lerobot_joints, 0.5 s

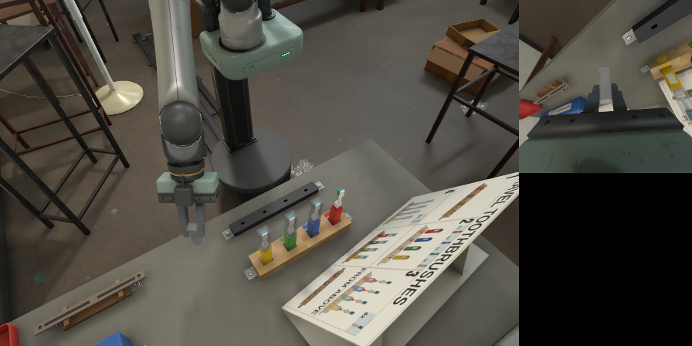R joints 49 53 23 72 -30 29 15, 652 -437 97, 42 -27 -87, 53 85 0, 21. Torso joints 499. Camera 1018 -453 688, -56 27 -78, 50 87 -6
{"j1.pos": 48.9, "j2.pos": 53.1, "j3.pos": 22.5, "j4.pos": 72.4, "j5.pos": -30.0, "j6.pos": 29.0, "j7.pos": 15.0, "grip.pos": 19, "t1.pos": 499.0}

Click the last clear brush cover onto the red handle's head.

{"j1.pos": 44.5, "j2.pos": 45.4, "j3.pos": 26.9, "j4.pos": 80.7, "j5.pos": -29.1, "j6.pos": 29.8, "j7.pos": 11.8, "grip.pos": 0, "t1.pos": 498.9}
